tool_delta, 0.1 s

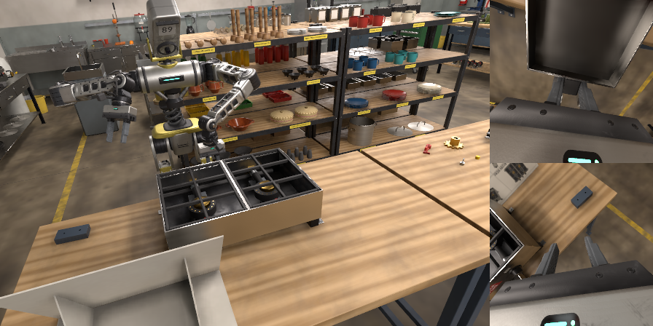R -496 434 987, -16 82 -55, -96 0 27, 50. L -179 663 1134, 1 100 -1, -94 1 -33, 28. Base. Camera 689, -3 50 87, 100 6 0

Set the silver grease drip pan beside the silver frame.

R500500500 L505500499500501500472 B500500500
